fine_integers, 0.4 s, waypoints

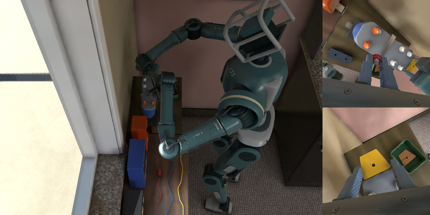R 543 -86 178, 2 -50 -87, -100 -4 0, 55. L 453 100 241, 36 -23 -91, 56 -72 40, 14. Base. Camera 91 1076 1529, 19 -57 -80, -95 -31 -1
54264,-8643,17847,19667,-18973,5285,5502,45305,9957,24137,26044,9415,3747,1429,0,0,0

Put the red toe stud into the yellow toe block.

54207,-8578,17844,19703,-19007,5220,6859,45366,9953,24171,26046,9416,3741,28,19,14,-5
